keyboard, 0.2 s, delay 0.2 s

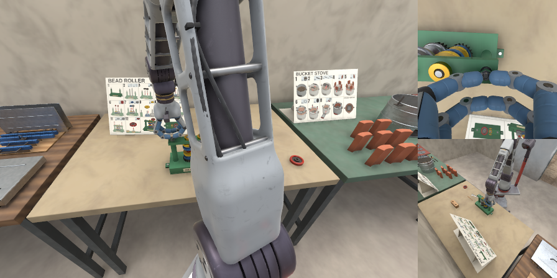R -147 383 530, 0 100 0, -98 0 -20, 7, tips 18 -13 131, 18 10 131, -18 6 129, -18 -6 130. Head -56 37. Camera 530, 0 60 80, 100 0 0

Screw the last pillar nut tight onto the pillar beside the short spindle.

> d7 r1 s3 e25 x7
